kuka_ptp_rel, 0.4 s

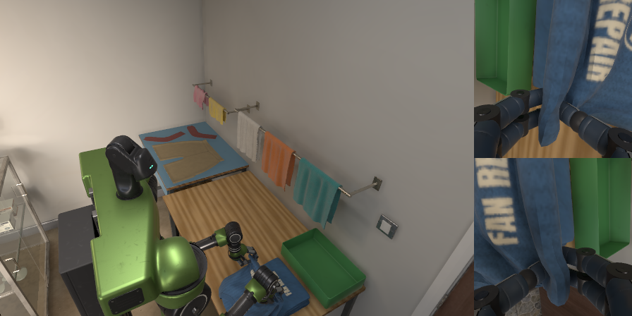R joints -14 -3 113 5 -108 11, 519 -108 177, 66 12 -74, 75 0 67, 4, tips 0 -9 143, 12 12 146, -12 12 145. L joints -16 -3 113 5 -107 13, 519 97 178, 66 -12 -74, -74 0 -67, 5, tips 0 10 143, 12 -13 146, -12 -12 146. Torso joints 720. Base. Camera -4 -645 1349, 41 73 -54, 88 -48 3

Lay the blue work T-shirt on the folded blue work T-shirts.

R: PTP_REL {A1 1.56, A2 5.89, A3 -9.19, A4 0.97, A5 -1.01, A6 -1.19}
R: GRIP(0.0)
R: SET_index({index_x 0.0, index_y -1.2, index_z 0.2})
L: PTP_REL {A1 1.42, A2 5.70, A3 -8.94, A4 0.80, A5 -0.88, A6 -1.09}
L: GRIP(0.0)
